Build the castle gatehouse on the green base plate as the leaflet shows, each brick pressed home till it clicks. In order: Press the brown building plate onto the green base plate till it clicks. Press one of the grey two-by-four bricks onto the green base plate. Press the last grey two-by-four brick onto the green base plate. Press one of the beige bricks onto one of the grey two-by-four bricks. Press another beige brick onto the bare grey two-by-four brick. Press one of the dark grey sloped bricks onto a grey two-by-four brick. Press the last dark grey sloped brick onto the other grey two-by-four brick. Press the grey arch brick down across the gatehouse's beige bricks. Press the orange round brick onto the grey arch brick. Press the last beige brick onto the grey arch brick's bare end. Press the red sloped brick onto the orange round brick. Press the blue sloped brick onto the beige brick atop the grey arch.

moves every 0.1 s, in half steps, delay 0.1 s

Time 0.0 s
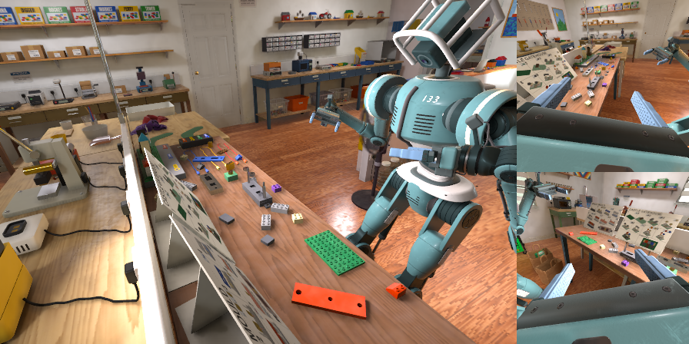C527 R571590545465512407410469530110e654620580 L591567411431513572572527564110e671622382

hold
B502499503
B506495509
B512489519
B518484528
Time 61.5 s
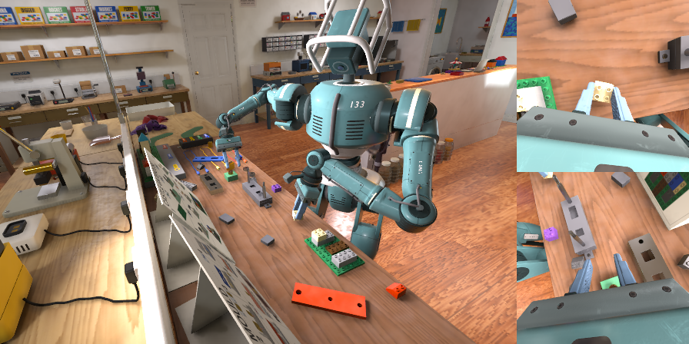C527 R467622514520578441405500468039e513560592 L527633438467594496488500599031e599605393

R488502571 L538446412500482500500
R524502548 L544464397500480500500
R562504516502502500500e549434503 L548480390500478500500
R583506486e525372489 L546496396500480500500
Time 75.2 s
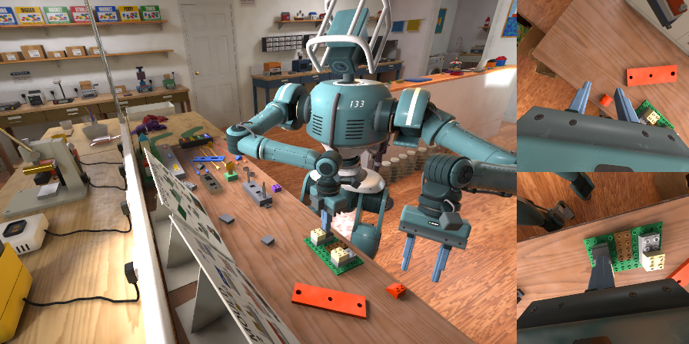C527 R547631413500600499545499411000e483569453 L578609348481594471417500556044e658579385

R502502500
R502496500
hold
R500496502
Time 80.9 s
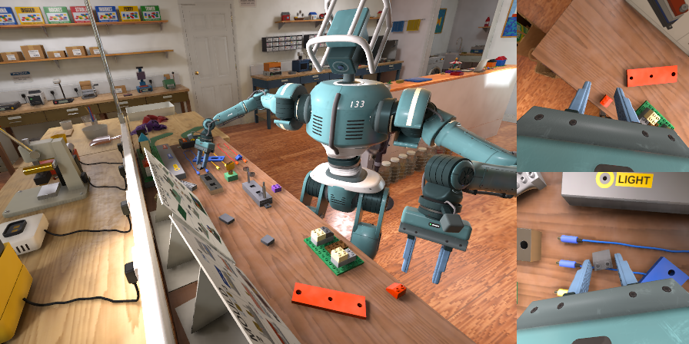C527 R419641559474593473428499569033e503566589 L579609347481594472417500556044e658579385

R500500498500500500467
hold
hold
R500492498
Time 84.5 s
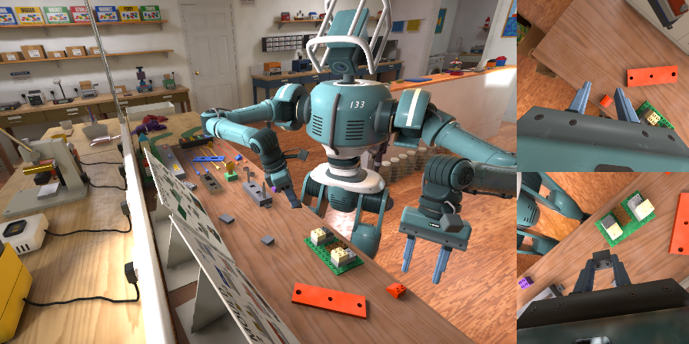C527 R526611417537593504508501400030e459562479 L578609347481594472417500556044e658579385

R585530423498464500500
R586538427498468500500
R585546431498470500500
R577552442498476500500
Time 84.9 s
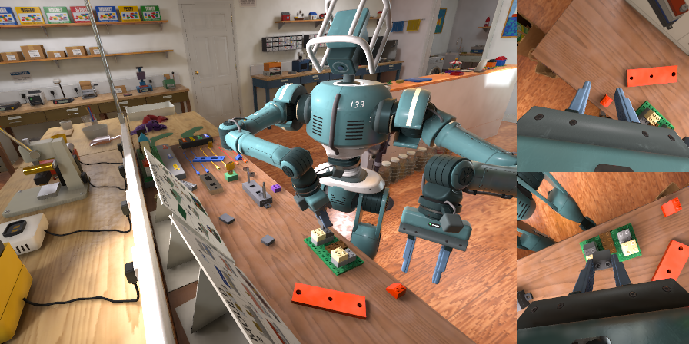C527 R545618401536592514534501406030e478566456 L579609347481594472417500556044e658579385

R567556456498486500500
R548546470498494500500
R526534483
R512522492
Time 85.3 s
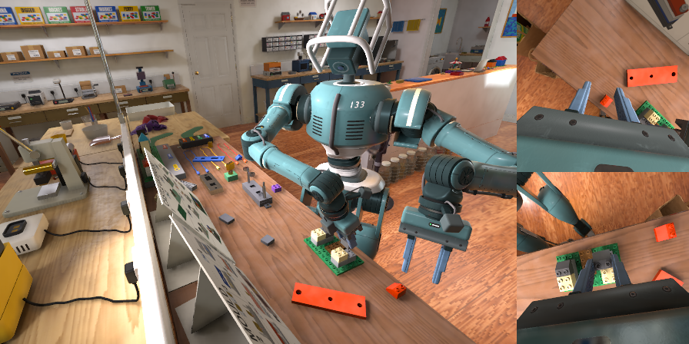C527 R559628393534592517544501410030e496572446 L579609347481594472417500556044e658579385

R505512497500500500500
R502504498
hold
hold
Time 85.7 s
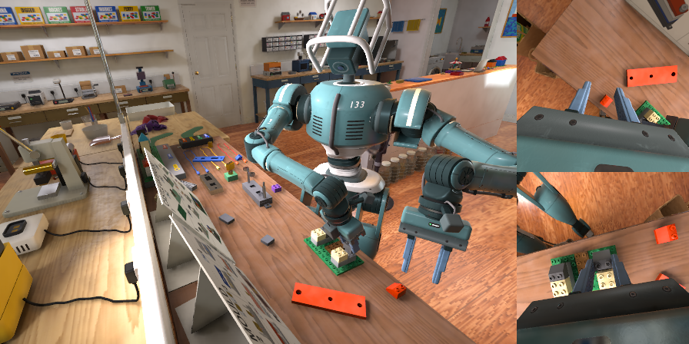C527 R560630392534592517544501410030e499573445 L578609347481594472417500556044e658579385

hold
R492504498498500502500
R488506497497500503500
R490508498499500504500
R494508499
R496508499
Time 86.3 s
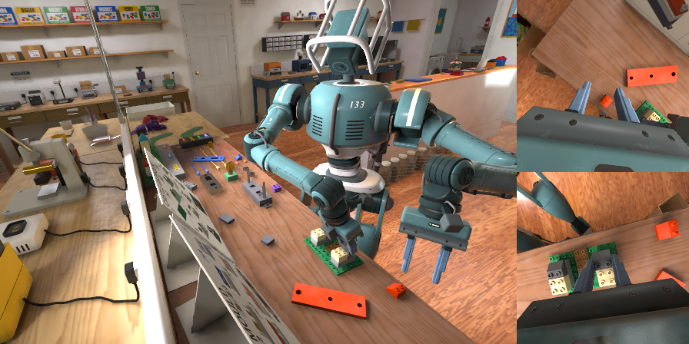C527 R558631392533593516544500410030e498573445 L578609347481594472417500556044e658579385

R496508499
R498510500
R500510500
R502514500
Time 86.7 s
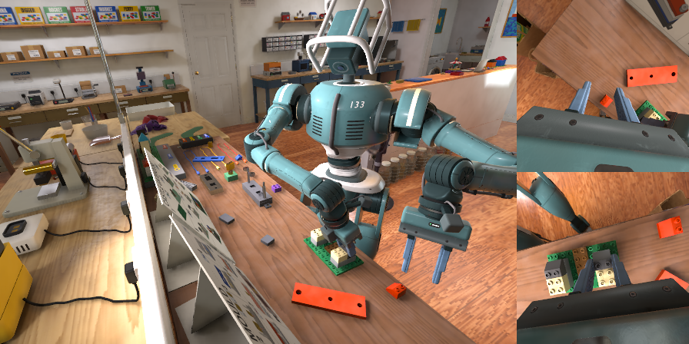C527 R557633392532593516544500410030e498574445 L579609347481594472417500556044e658579385

R502522502
R503530503500500502500
R503538503
R503538503
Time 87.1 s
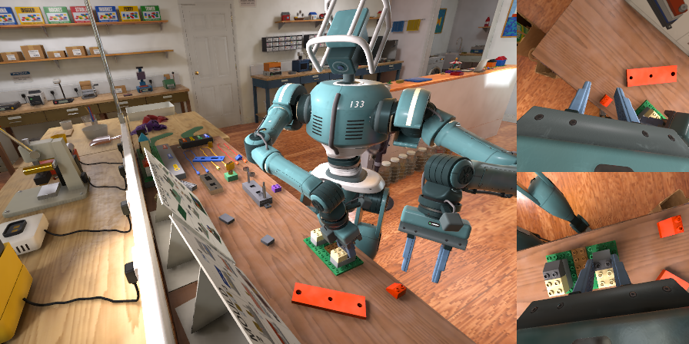C527 R557634392532593516544500410030e498574445 L578609347481594471417500556044e658579385

R503536503
R502520502
R500508500
R500504500
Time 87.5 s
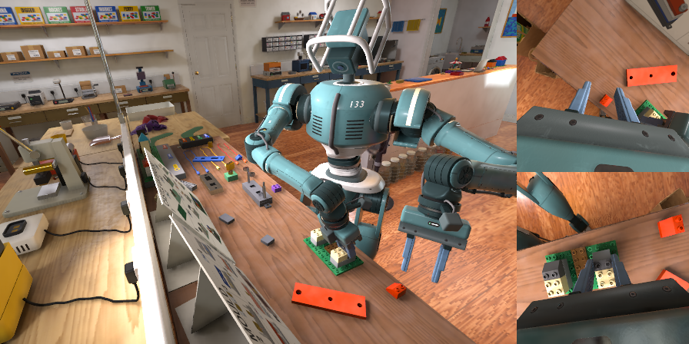C527 R557634392532594516544500410031e498574445 L579609347481594471417500556044e658580385

hold
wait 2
R500502500
R498500500502502500500
R500508500
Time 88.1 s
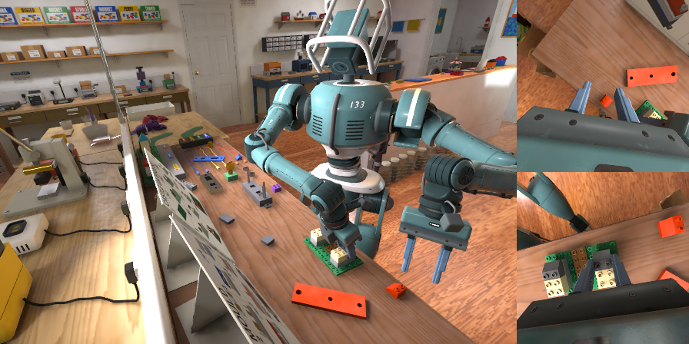C527 R557634392532593516544500410031e498574445 L579609347481594472417500556044e658579385

R502518500
R502528502
R503538503
R503540503
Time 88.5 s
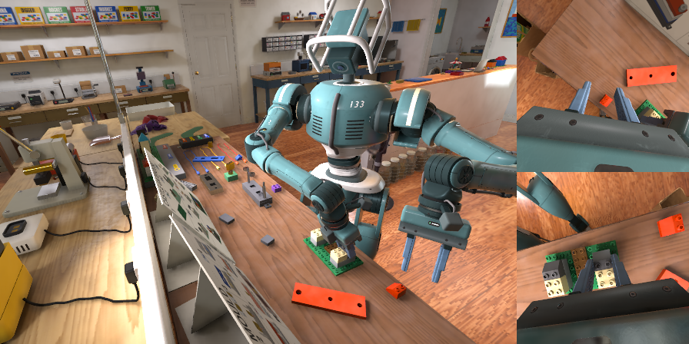C527 R557634391532593516543500410031e499574445 L578609348481594471417500556044e658579385

R503536503
R502522502
R500508502
R500504500
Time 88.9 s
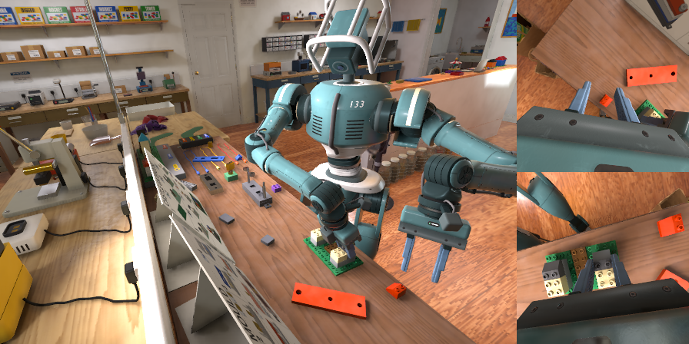C527 R557634391532593516543500410031e498575445 L578609347481594471417500556044e658580385

hold
R500504500
hold
R500500500500500500500
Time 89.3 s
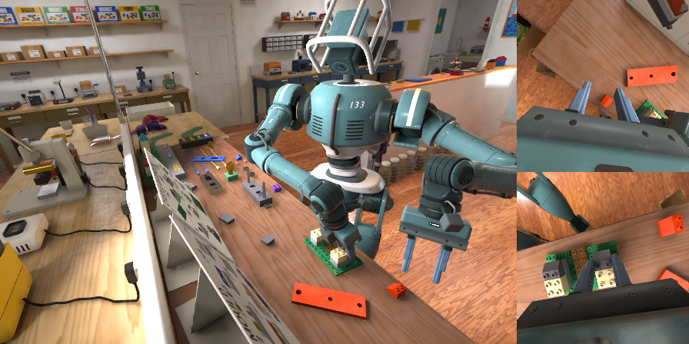C527 R557634391532593516543500410031e498574445 L579609347481594472417500556044e658580385

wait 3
R500500500500500500510
R500500500500500500506
hold
hold
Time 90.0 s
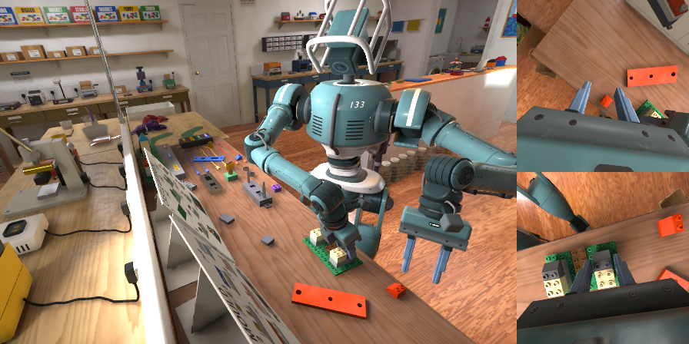C527 R557634391532593516543500410039e498574445 L579609347481594472417500556044e658579385

hold
R500486500
R498468500
R474454504500506500500
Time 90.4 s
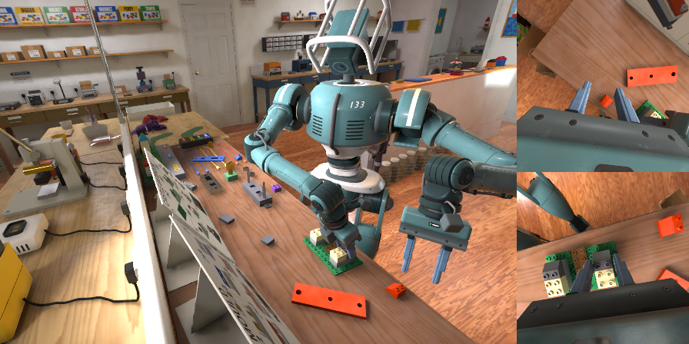C527 R557633391532593516543500410037e498574445 L578609347481594472417500556044e658579385

R446446512500516500507
R420446525500532500500
R407452538500548500500
R405460546500558500500
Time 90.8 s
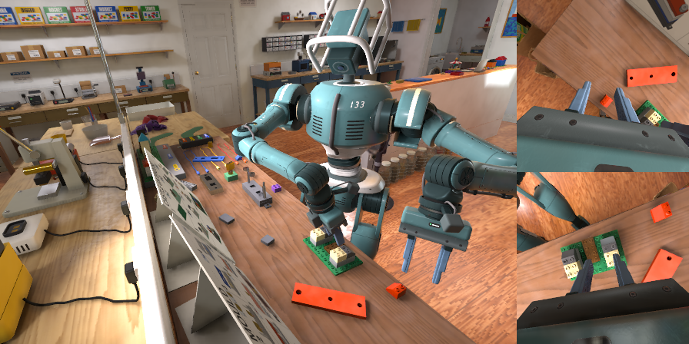C527 R547622394534593511531500405037e486568451 L579609347481594472417500556044e658579385

R411468548500558498500
R415476550502560498500
R419480551502560500500
R423484550502560500500
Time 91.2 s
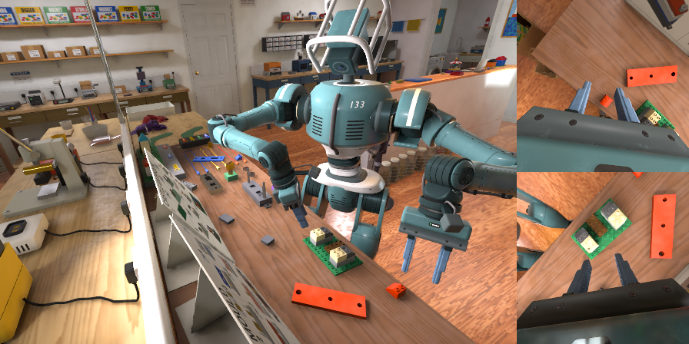C527 R525614406536593493481500402044e461563475 L578609347481594472417500556044e658579385

R425488551502560500500
R425490551502560498500
R427492551500560498500e468484595
R428494553500562500500
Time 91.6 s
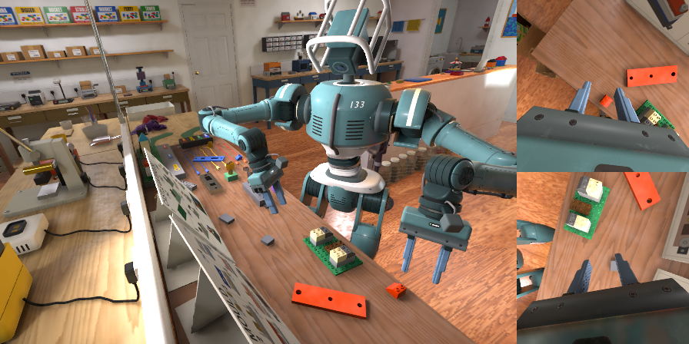C527 R510611416530593480444500417044e454561491 L579609347481594472417500556044e658579385

R430494554502560500500
R428496553502560500500
R428498553502562500500
R430500554502562498500
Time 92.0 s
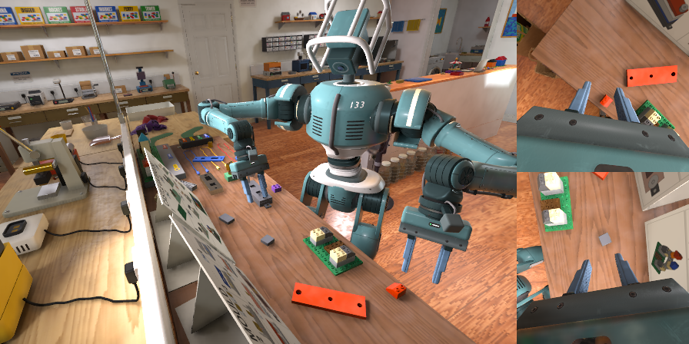C527 R495610427518593468413500451044e450559512 L579609347481594472417500556044e658580385

R433500552500560498500
R432500554500560500500
R434502555502560500500
R434504555502560500500
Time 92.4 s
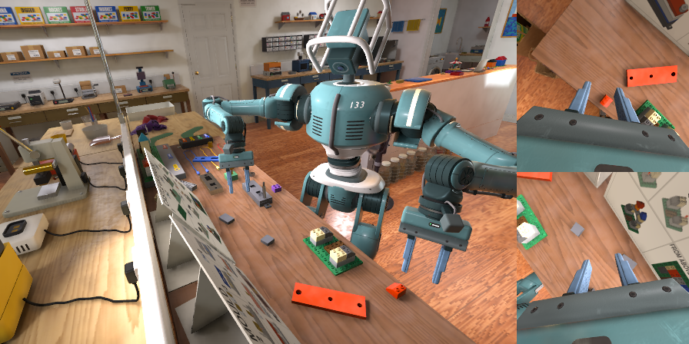C527 R478610441500593463400501501044e452560534 L578609347481594472417500556044e658580385

R434504555500560500500
R434504555500560500500
R434506557502562500500
R436508557502560500500
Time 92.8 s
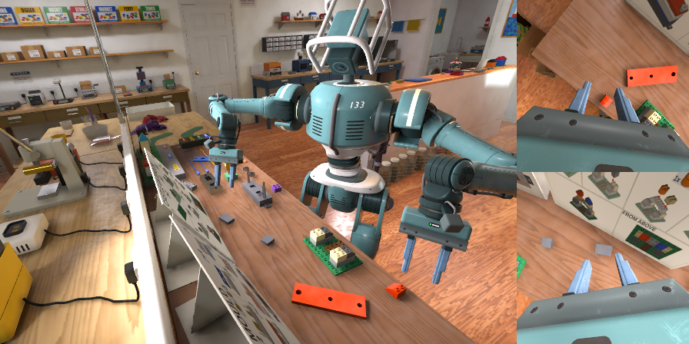C527 R465611451486593466408501540044e455560543 L579609347481594472417500556044e658580385

R436508557500560500500
R435510559500560500500
R435512561500562500500
R435512559500560500500
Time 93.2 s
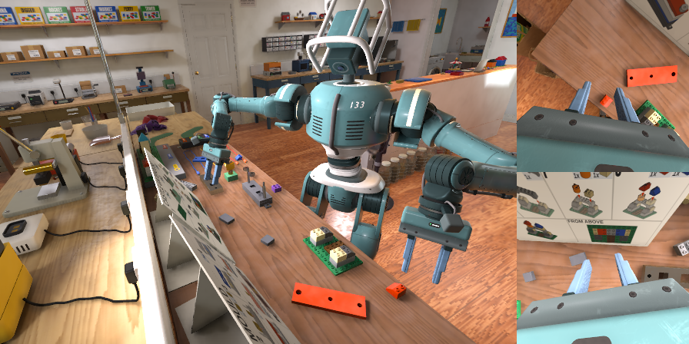C527 R451612464472593476436501577044e459560552 L579609347481594472417500556044e658580385

R434514563502562498500
R436516563502560498500
R438518564500560500500
R437522568500560502500
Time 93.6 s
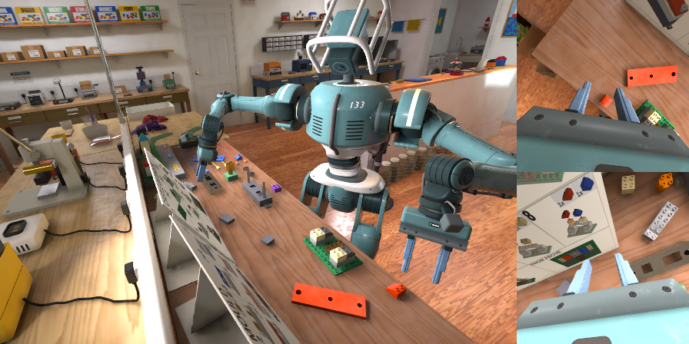C527 R436616477465593491478501597044e462560557 L579609347481594472417500556044e658580385

R437526570502560500500
R438534572502558500500
R442538575500554500500
R453542571500546500500
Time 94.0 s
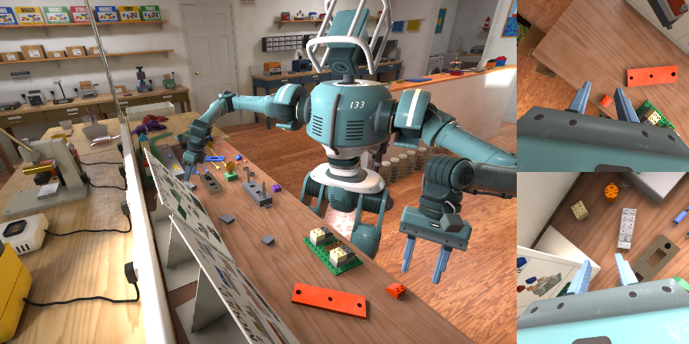C527 R422621492464593508523500597044e463560560 L578609347481594472417500556044e658580385

R466542560500532500500e506506510 Le500498500
R478536544500520500500
R488526528
R496516516502502500500
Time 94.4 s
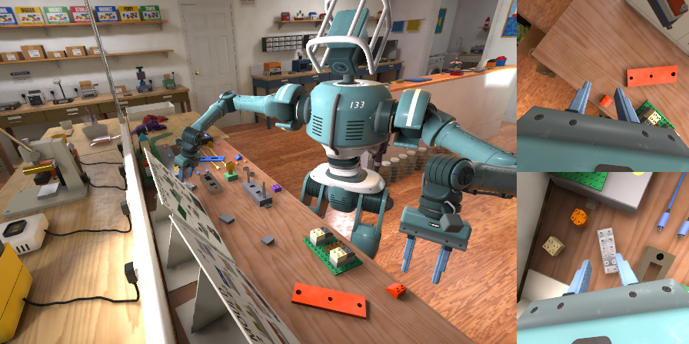C527 R414630506468593517548501588044e465560562 L578609347481594472417500556044e658579385

hold
R502502500500500500500
hold
hold
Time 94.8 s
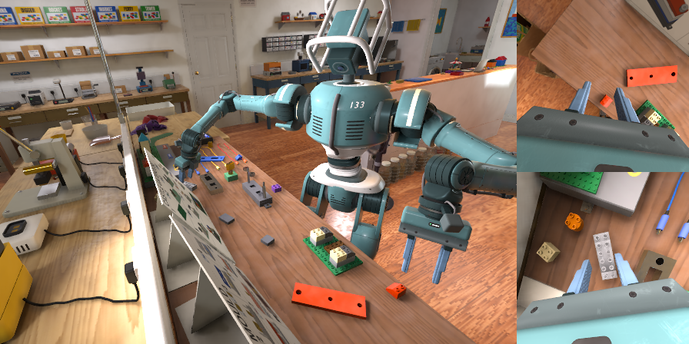C527 R414632508468593518549500587044e465560562 L578609347481594472417500556044e658579385

R497510503
R494522507500502500500
R494530509
R494532509
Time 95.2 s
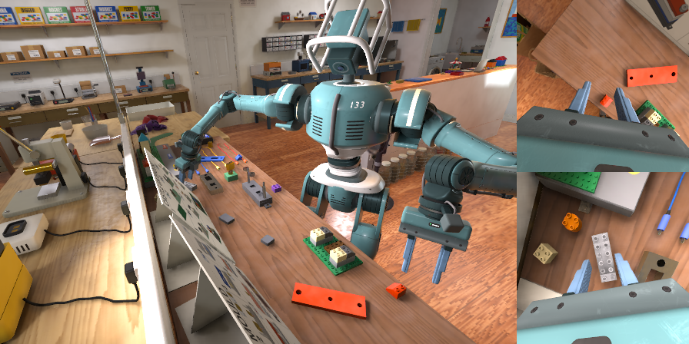C527 R413636509468593518550500587044e465560562 L579609347481594472417500556044e658579385

R495526505
R498518502
R498510502
hold
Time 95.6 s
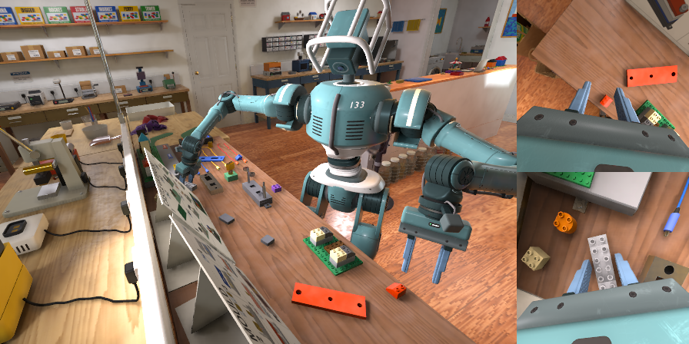C527 R412641510468593518550500587044e464561561 L578609347481594472417500556044e658579385

R500500500
hold
L500500500500500500491
L495504511
L486510527502504500487
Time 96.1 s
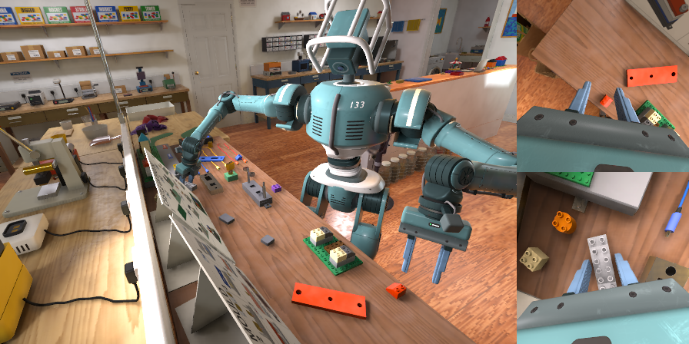C527 R412641510468593518550500587044e464561561 L578609347481594472417500556035e658580385

L474518552507510497500
L463524574510518492491
L455528588513530487500
L451530598518538484492
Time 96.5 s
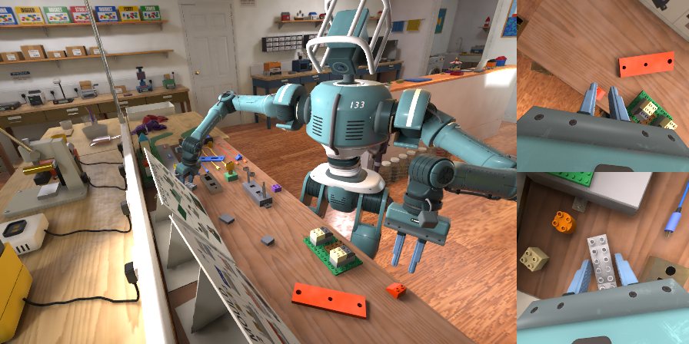C527 R412641510468593518550500587044e464561561 L573613358482596477421500562018e655582384

L450532602519542482500
L452532596517542479491e426510481
L458530585515536481500e435488479
L466526568512530484500e442488485
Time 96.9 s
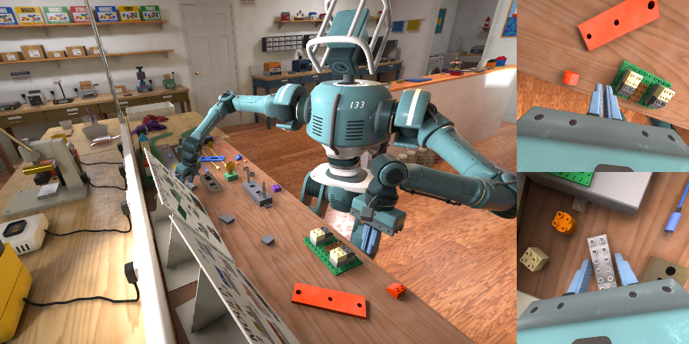C527 R412641510468593518550500587044e464561561 L561621381493600495447501585000e637585379

L477522548509520490500e456502494
L485518531503510495500e471510500
L492512517e490506500
L496504507
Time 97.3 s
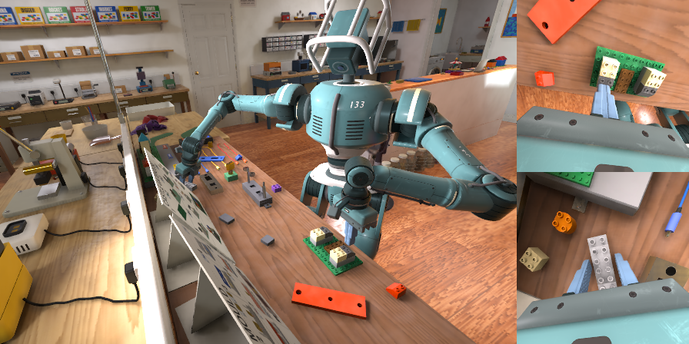C527 R412641510468593518550500587044e464561561 L557625390500600500458500591000e630586379

hold
hold
L500508498
L503514497498502502500
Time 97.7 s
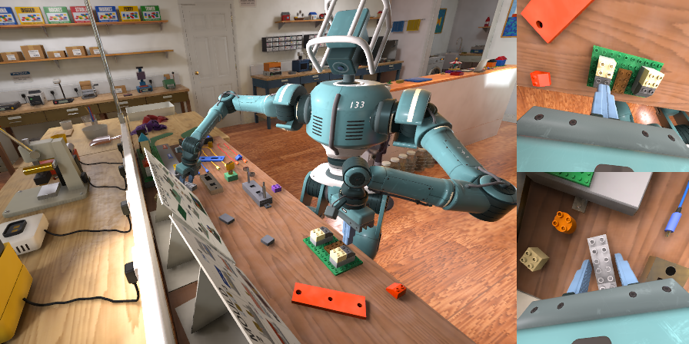C527 R412641510468593518550500587044e464561561 L556626391500600500458500591000e629586379

L503516497
L500514498
L500514500
L500514500
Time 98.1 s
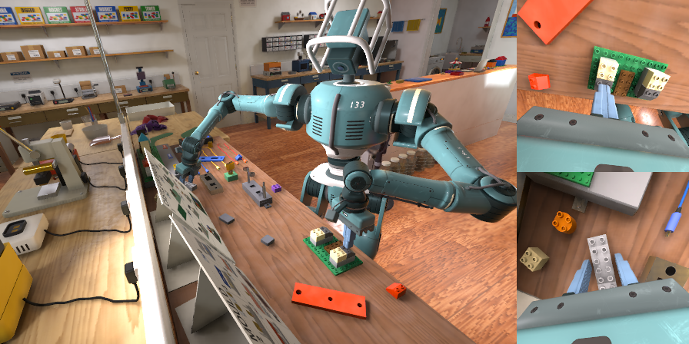C527 R412641510468593518550500587044e464561561 L557629391499600499459501591000e631587379

L500518500
L500522500
L502530500
L502536500
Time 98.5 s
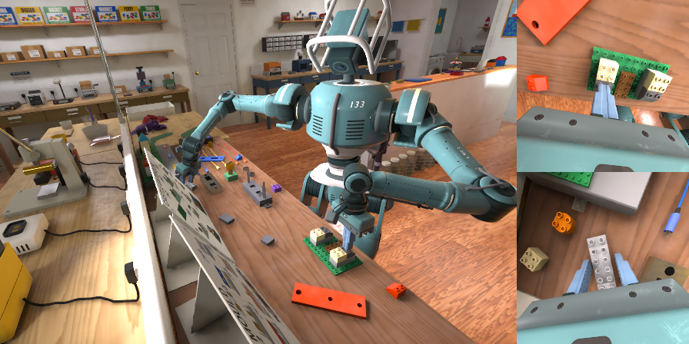C527 R412641510468593518550501587044e464560561 L557630391498600498459501591000e631587380

L502538500
L502534500
L502516500
L502500500
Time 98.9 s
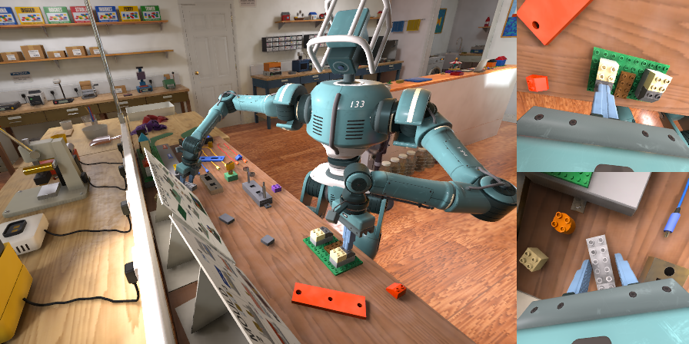C527 R412641510468593518550501587044e464561561 L557630391498600498459501591000e631588379

L500496500
L500496500
hold
L500498500
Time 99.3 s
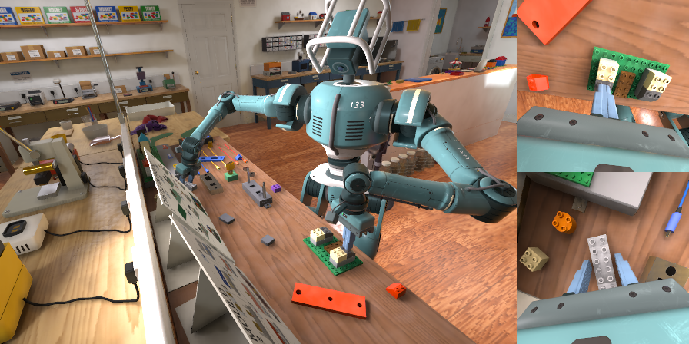C527 R412641510468593518550500587044e464561561 L557629391499600499459501591000e631587379

R500500500500500500460
R500500500500500500460
R500500500500500500462
hold
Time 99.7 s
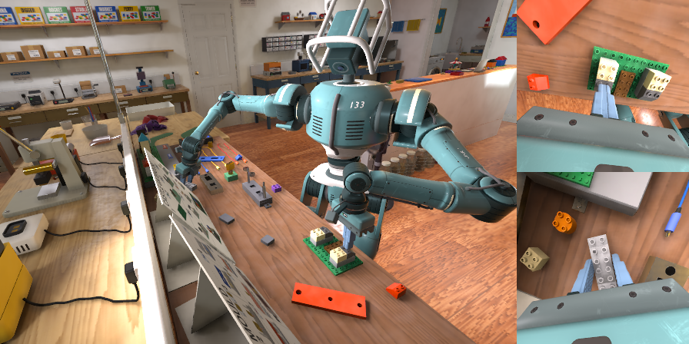C527 R412641510468593518550500587031e464561561 L557629391499600499458501591000e631587379

R500498500 L500498500500500500510
R502484498 L500486500500498500509
R505464497 L503472495500496502515
R513438489500496500500 L517466479496488507500
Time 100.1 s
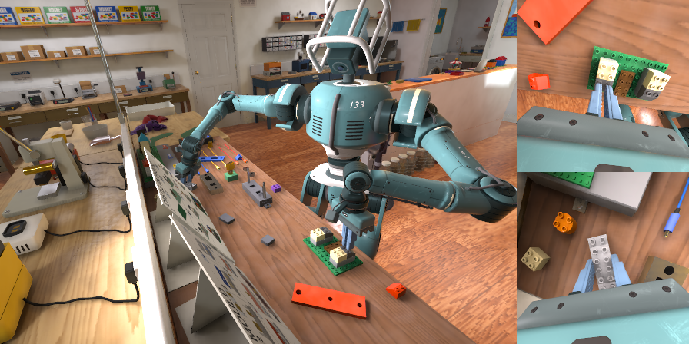C527 R412639510468593518550500587030e464560561 L557628391499600499458501591008e631587379

R526416477500490500500 L534464460493478513512
R543406465502482500500 L549470446490466516500
R553408455502474500500 L558478435485458519509
R563418447500466500500e502504502 L559486431483458521500
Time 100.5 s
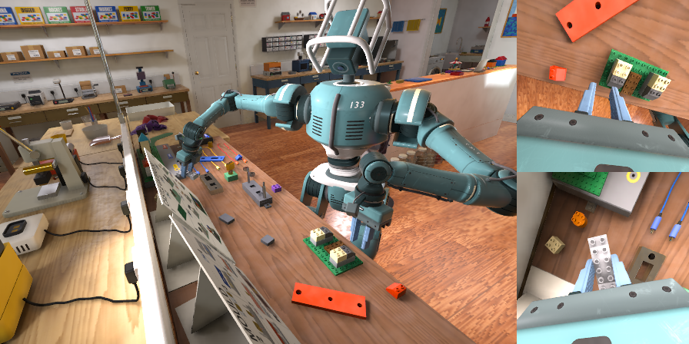C527 R418623505467593515543500590030e467559564 L563621383491599493444501583026e642583380

R571428442500462498500e495504495 L556492435481460518509
R574436437500458498500e489502485 L547498445485466513500
R577442431500454500500 L539506455488474509500
R580452430500452500500 L527512469492484506500
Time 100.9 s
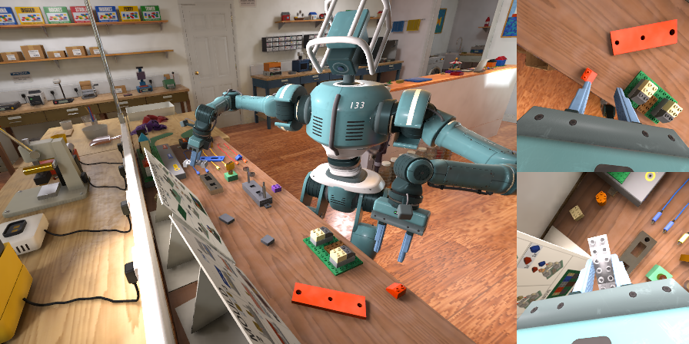C527 R433606493464593506516500599030e466560564 L575618369482596477422500563044e660578386

R584458429500450498500 L519510480495492503500
R587464425500448498500 L509508488
R587470425500448500500
R587474425500448500500e468482433
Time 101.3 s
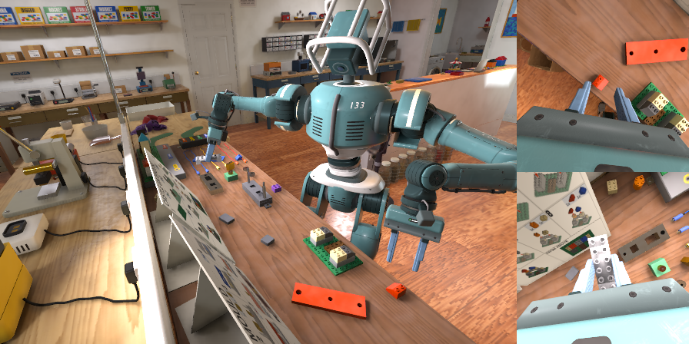C527 R451596477464593492478499598030e460559555 L580620364481594472417500556044e665577389

R589476424498446498500e469478427 L500500502
R590482422498446498500e471478420 L500500502500498500500
R590488422500446498500e473480410
R589492424500446498500e480480405
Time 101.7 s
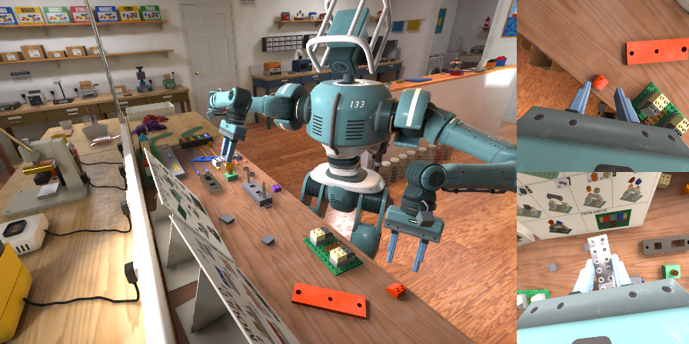C527 R470591461470593479441499581030e453555539 L580621365481594472417500556044e665576389

R591494424498446500500
R591500422498446500500
R591504422498448498500
R590510422498448498500
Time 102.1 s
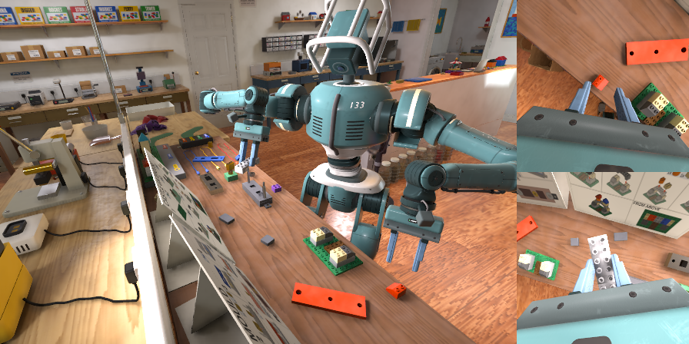C527 R490590445481593469414499551030e450551516 L580620365481594472417500556044e665577389

R587514423498448500500e516494401
R587520425500450500500e523502401
R586524427498452500500e528512406
R586534427498452498500e535518409
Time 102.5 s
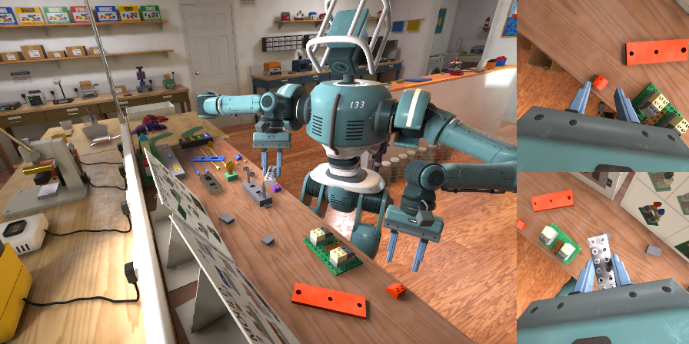C527 R510593428494593465401499514030e454551493 L580620364481594471417500556044e665576389

R582540428498456500500
R580548430498458500500
R577558431498462500500
R569570438498468498500
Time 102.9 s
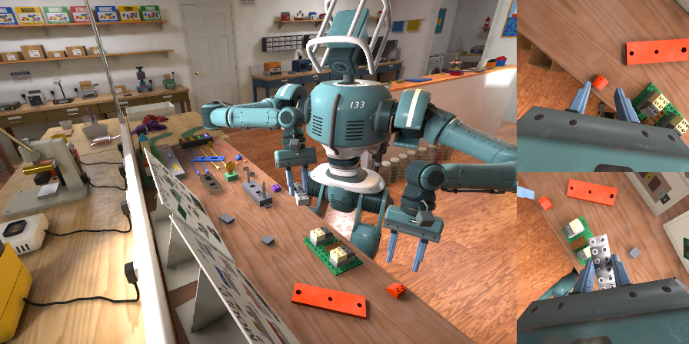C527 R529601413507593465402499479030e462556474 L580620364481594472417500556044e665576389

R562576444498474498500
R549578454500482500500
R536574467500488500500
R521556480
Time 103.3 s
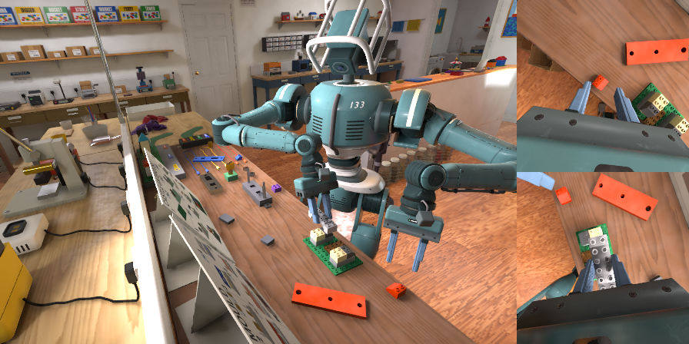C527 R543617401514593467408500460030e472565461 L580620364481594472417500556044e665576389

R506534491 L500500500
R501518496
R500510498
hold
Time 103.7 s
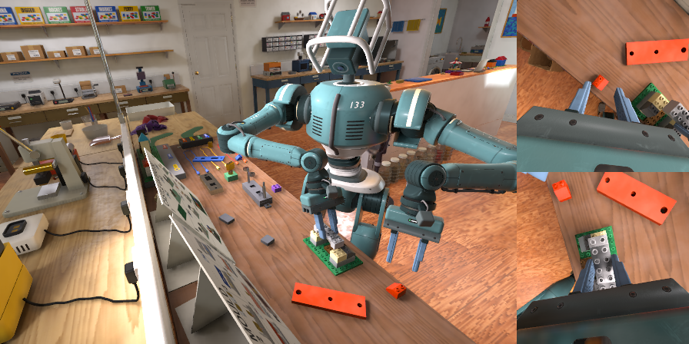C527 R546626398516593467410500457030e475570459 L580620364481594472417500556044e665576389

R498502500
hold
hold
R500504502499500504500
